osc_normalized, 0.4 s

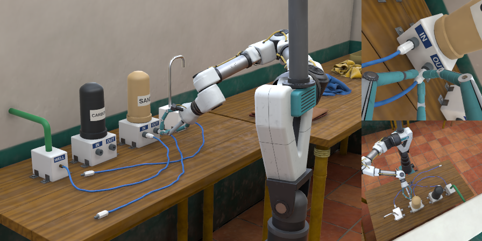R 635 -262 60, 80 -9 -60, 20 -89 40, 12, tips 0 -14 197, 7 4 198, -13 6 198. Camera -509 1387 758, 51 -80 -31, -84 -54 0

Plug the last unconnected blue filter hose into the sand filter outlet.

[0.039, -0.013, -0.007, 0.000, 0.000, 0.000, 0.80, -0.003, -0.009, 0.010, 0.000, 0.000, 0.000, -0.008, 0.004, 0.009]
